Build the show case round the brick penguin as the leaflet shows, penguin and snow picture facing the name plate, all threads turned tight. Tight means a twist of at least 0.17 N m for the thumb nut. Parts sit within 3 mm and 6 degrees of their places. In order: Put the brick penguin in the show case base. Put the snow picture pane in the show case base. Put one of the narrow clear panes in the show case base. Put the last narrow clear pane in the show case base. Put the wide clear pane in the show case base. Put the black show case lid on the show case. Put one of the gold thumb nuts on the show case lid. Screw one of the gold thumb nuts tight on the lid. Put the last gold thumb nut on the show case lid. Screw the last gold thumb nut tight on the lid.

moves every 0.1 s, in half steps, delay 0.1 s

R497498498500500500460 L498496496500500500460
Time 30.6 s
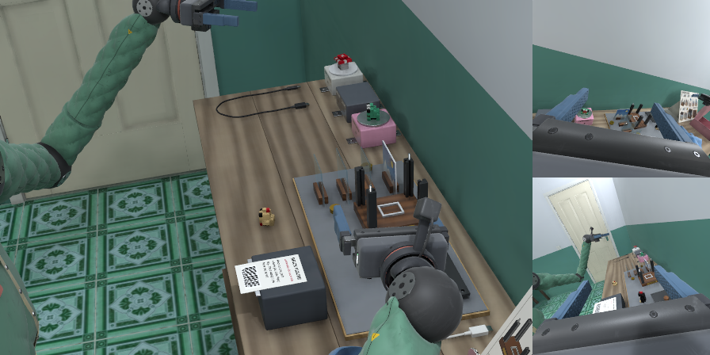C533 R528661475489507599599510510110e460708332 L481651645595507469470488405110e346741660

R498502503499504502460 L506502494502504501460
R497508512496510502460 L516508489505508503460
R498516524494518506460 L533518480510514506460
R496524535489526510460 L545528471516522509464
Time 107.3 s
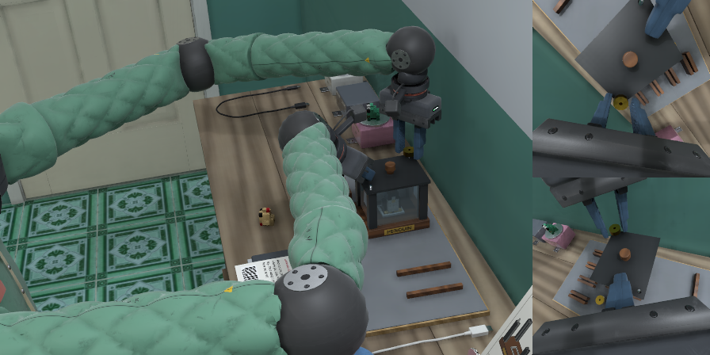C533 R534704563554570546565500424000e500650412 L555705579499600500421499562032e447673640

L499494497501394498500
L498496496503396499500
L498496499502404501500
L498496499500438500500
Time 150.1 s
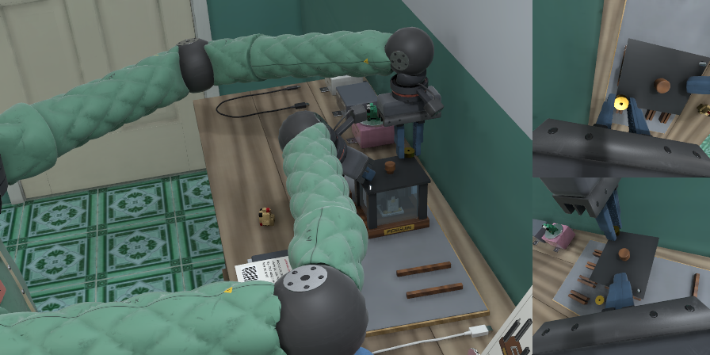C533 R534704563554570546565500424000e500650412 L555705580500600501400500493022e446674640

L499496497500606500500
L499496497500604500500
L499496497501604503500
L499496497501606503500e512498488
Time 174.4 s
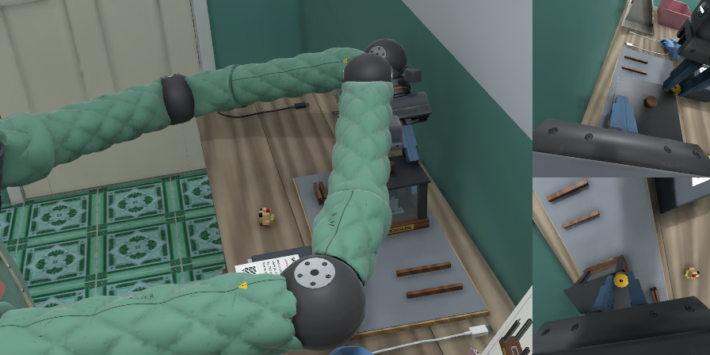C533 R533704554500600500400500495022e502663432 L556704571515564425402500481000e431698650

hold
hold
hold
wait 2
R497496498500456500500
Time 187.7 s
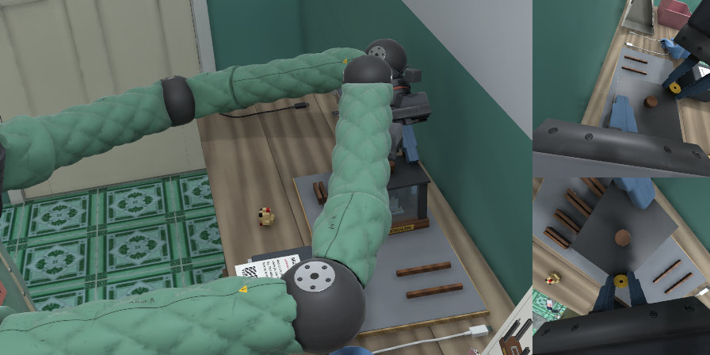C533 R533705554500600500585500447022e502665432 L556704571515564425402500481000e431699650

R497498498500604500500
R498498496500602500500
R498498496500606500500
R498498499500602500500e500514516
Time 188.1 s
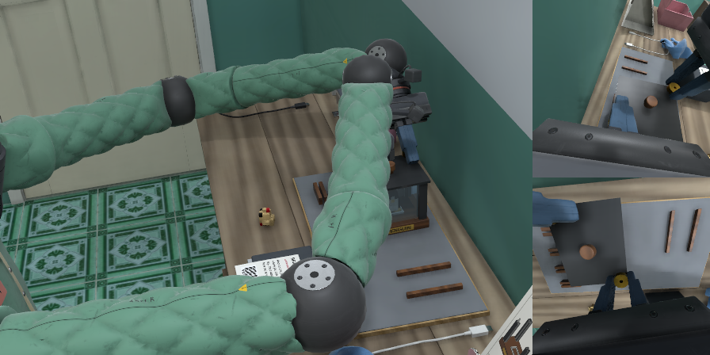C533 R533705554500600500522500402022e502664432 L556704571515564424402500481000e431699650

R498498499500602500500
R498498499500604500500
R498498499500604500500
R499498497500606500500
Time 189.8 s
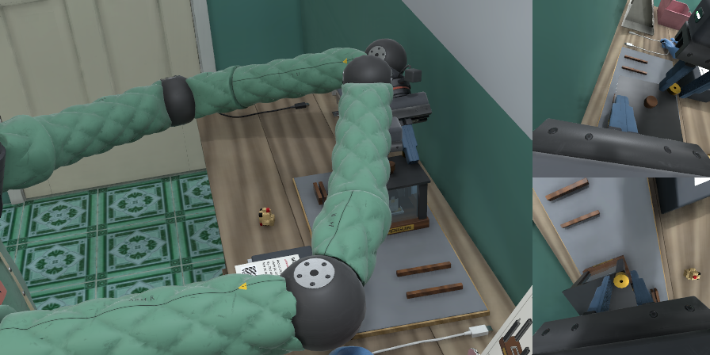C533 R533705554500600500400500495033e502664433 L556704571515564424402500481000e431699650

hold
hold
R498496499500456500500
R498496499500414500500
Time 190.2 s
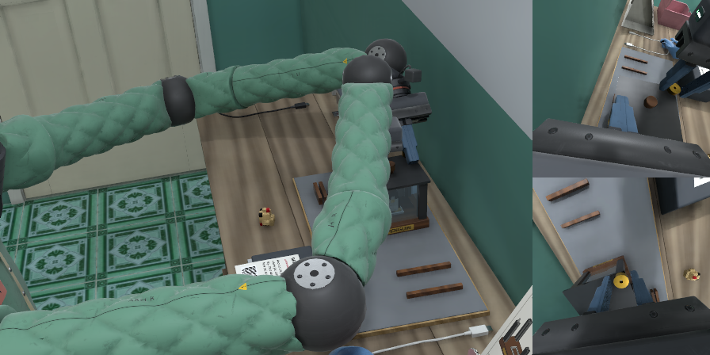C533 R533705554500600500401500490033e502664432 L556704571515564424402500481000e431699650

R498498496500400500500
R498498496500398500500
R498496499500396500500
R498496499500396500500
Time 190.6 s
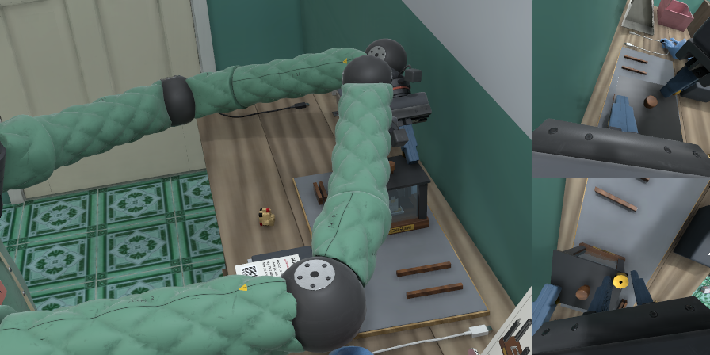C533 R533705554500600500435500424033e502664432 L556704571515564424402500481000e431699650

R498496499500394500500
R499496497502396501500
R498496496502398501500
R498498496501398498500
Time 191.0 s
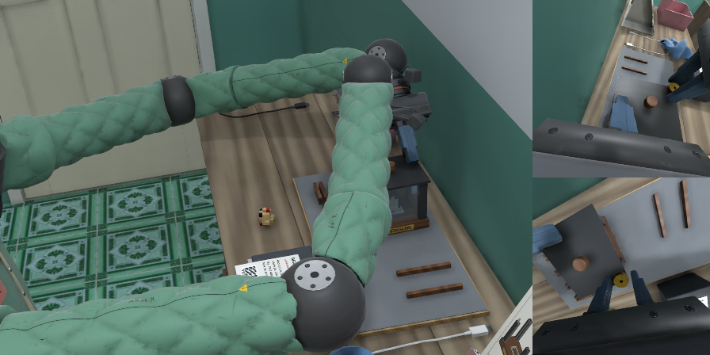C533 R533705554500600500508500400033e502664432 L556704571515564424402500481000e431699650

R498498499501394498500
R498496499500396500500
R499496497500398500500
R498496496500398500500
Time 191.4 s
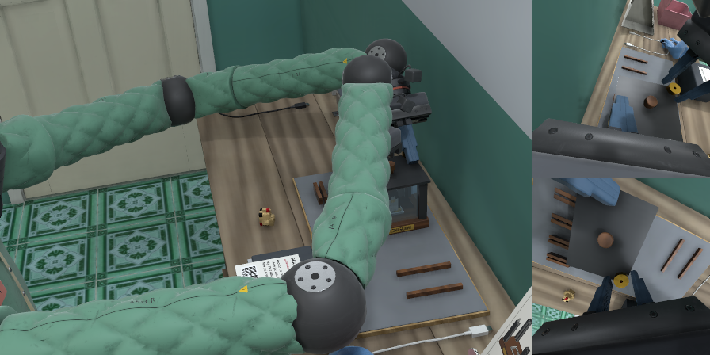C533 R533705554500600500576500435033e502665432 L556704571515564424402500481000e431699650

R498496496500396500500
R498496499500396500500
R498498499500396500500
R498498499500398500500
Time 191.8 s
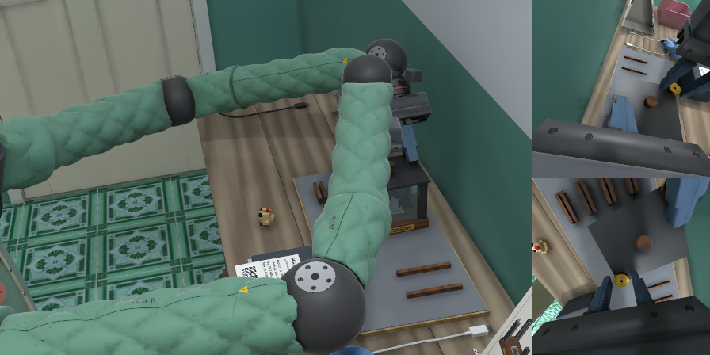C533 R533705554500600500600500508033e502665432 L556704571515564424402500481000e431699650

R499496497500394500500
R498496496500396500500
R498496496500398500500
R498496499500398500500
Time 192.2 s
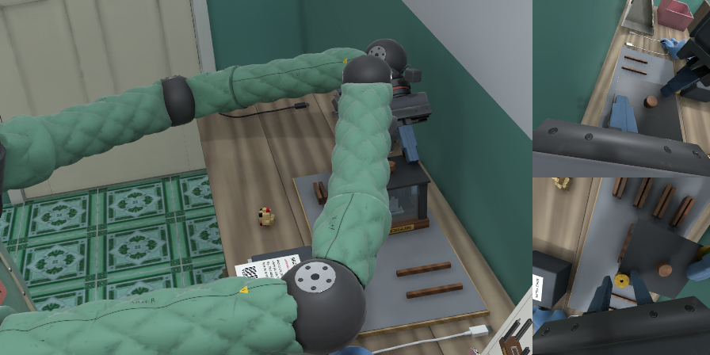C533 R533705554500600500565500576033e502665432 L556704571515564424402500481000e431699650

R498496499500394500500
R498496499500398500500
R498498496500396500500
R498498496500396500500
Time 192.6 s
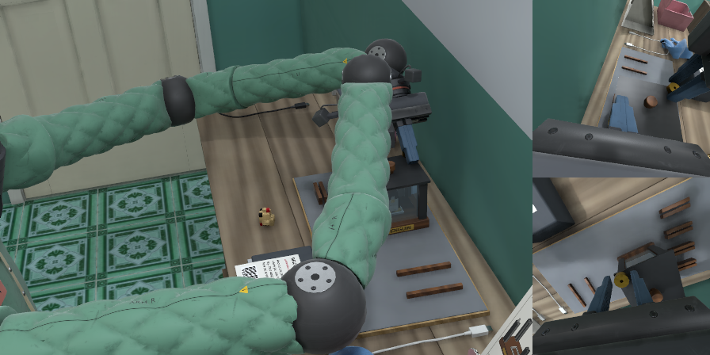C533 R533705554500600500492500600033e502665432 L556704571515564424402500481000e431699650

R499496497500398500500
R498496499500406500500
R498496499500438500500
R498496499500478500500
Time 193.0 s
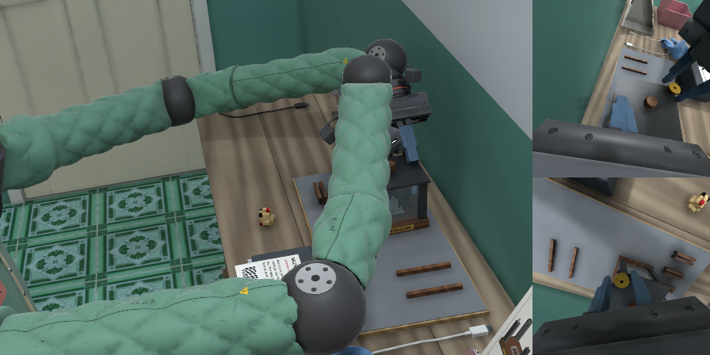C533 R533705554500600500428500570033e502665432 L556704571515564424402500481000e431699650

hold
R498498496500500500484
hold
hold
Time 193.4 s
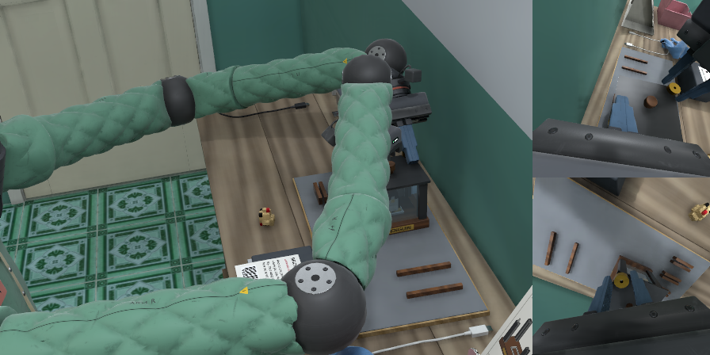C533 R533705554500600500425500566023e502665432 L556704571515564424402500481000e431699650

hold
R498496499500508500500
R498496499500544500500
R498496499500582500500
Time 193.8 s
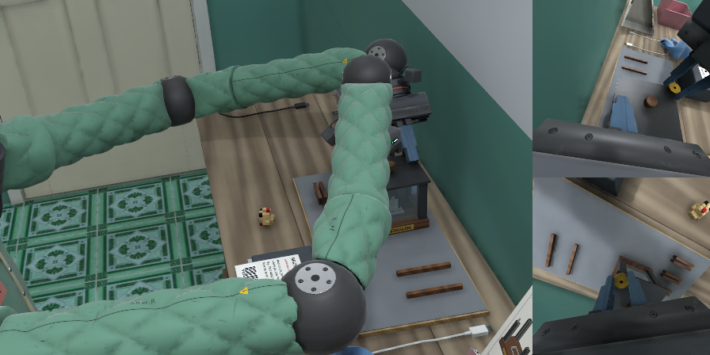C533 R533705554500600500427500568022e502665432 L556704571515564424402500481000e431699650

R499496497500602500500
R499496497500606500500
R499496497501604498500
R499496497501604498500
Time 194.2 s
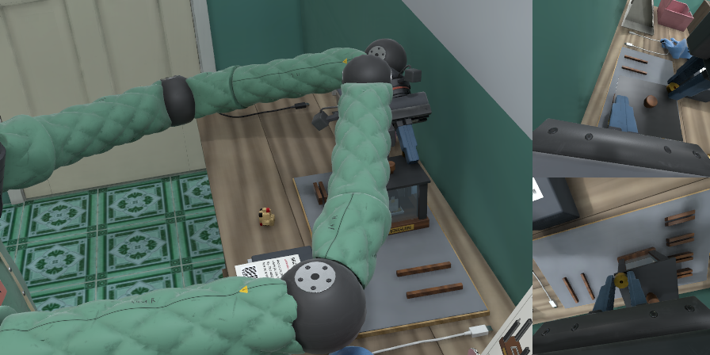C533 R533705554500600500497500600022e502665432 L556704571515564424402500481000e431699650

R499496497500606500500
R499496497500604500500
R499496497500602500500
R499496495500604500500
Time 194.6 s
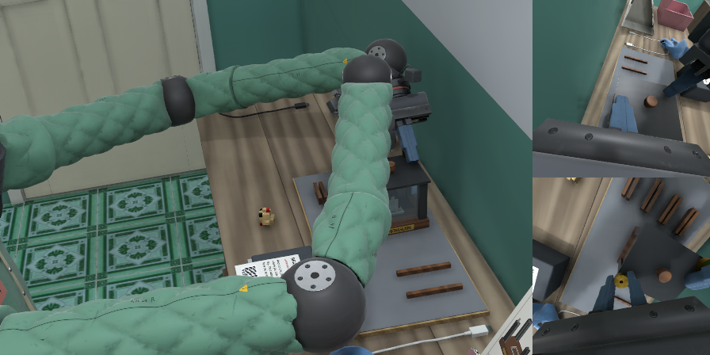C533 R533705554500600500561500579022e502664432 L556704571515564424402500481000e431699650

R499496495501606498500e500512512
R498496496500604500500
R498496496500602500500
R498498496500604500500
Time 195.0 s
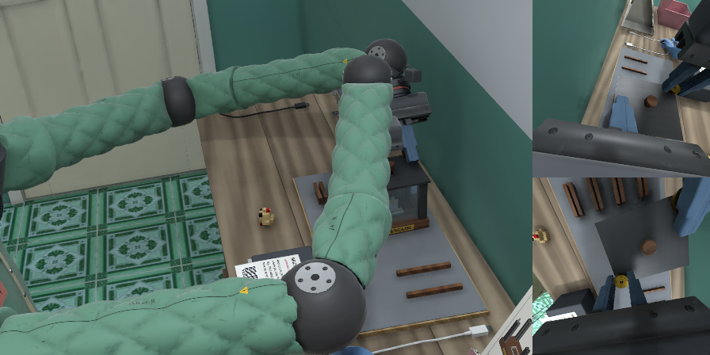C533 R533705554500600500600500502022e502665432 L556704571515564424402500481000e431699650

R498498496500602500500
R496498495500602500500
R496498495500604500500
R496498495500604500500
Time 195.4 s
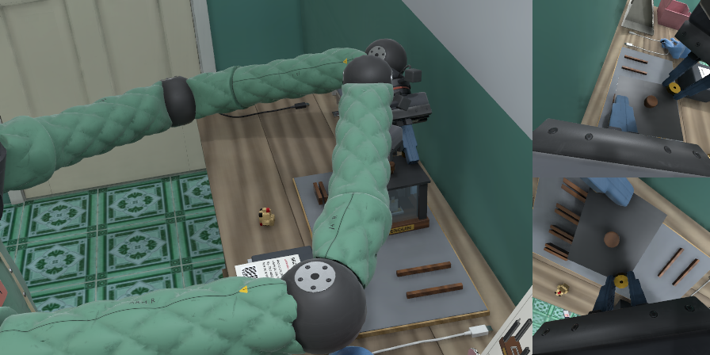C533 R534705554500600500572500431022e502664432 L556704571515564424402500481000e431699650

R495498497500604500500
R495498497499604502500
R495498497499604502500
R495498497500604500500e500514512
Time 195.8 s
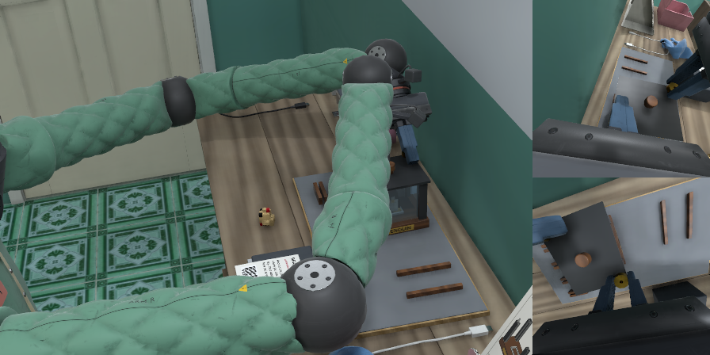C533 R534705554500600500502500400022e502664432 L556704571515564424402500481000e431699650

R495498497500604500500
R496498500502602501500
R496498500502602501500
R496498500502604501500
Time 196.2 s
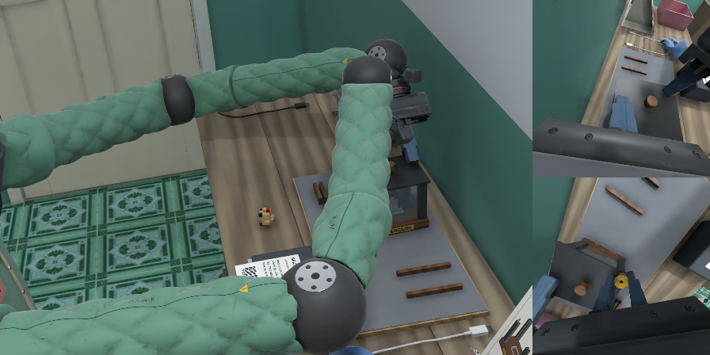C533 R534705554501600500431500428022e502664432 L556704570515564425402500481000e431698650

R496498500502604501500
R497498501502596501500
R497498501500560500500
hold
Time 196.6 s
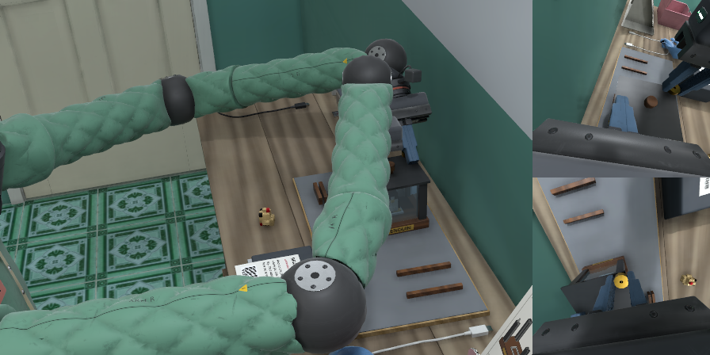C533 R533705554500600500400500492022e502664432 L556704571515564425402500481000e431698650

R498498499
hold
R498498499502500501511
hold
R498498499500498500500
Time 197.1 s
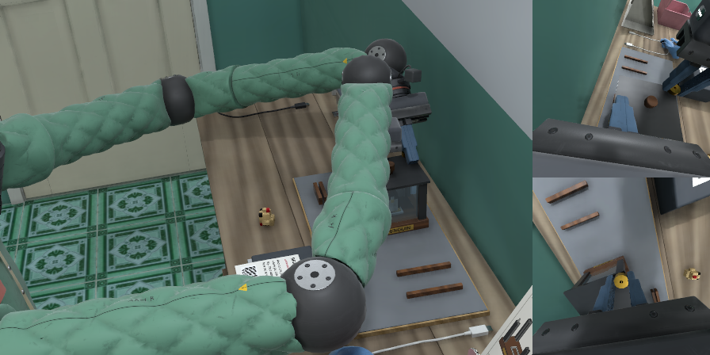C533 R533705554500600500400500496026e502664432 L556704571515564424402500481000e431698650

hold
hold
hold
R499496497500456500500
